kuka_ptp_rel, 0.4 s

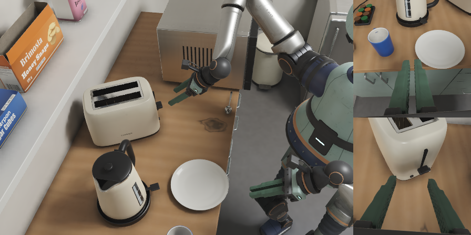R joints -13 131 6 132 -113 67 114, 415 -425 188, 46 -53 -71, -75 -67 1, 54. L joints 65 42 -57 134 -129 73 42, 435 32 200, 59 -54 -59, -68 -74 0, 7. Torso joints 383. Camera 825 357 1084, -31 -58 -75, -85 53 -6

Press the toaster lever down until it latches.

R: PTP_REL {A1 -3.09, A2 1.36, A3 10.82, A4 -0.39, A5 7.10, A6 7.94, A7 1.83}
R: GRIP(60.4)
L: PTP_REL {A1 -0.14, A2 0.04, A3 -0.07, A4 0.03, A5 -0.17, A6 -0.10, A7 -0.01}
L: GRIP(8.6)
SET_torso({t1 0.9})
